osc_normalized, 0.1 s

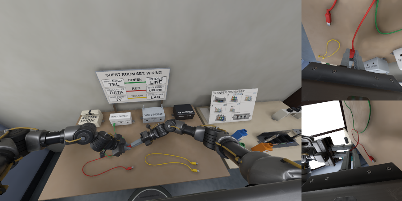R 408 77 958, -25 93 -28, 8 -27 -96, 7. L 399 108 954, 13 -50 -85, 97 26 0, 14. Base. Camera 132 -8 1621, 71 -7 -70, -10 -99 0

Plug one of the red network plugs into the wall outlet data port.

[0.000, 0.000, 0.000, 0.000, 0.000, 0.000, 0.53, 0.000, 0.000, 0.000, 0.000, 0.000, 0.000, 1.00, 0.000, 0.000, 0.000]
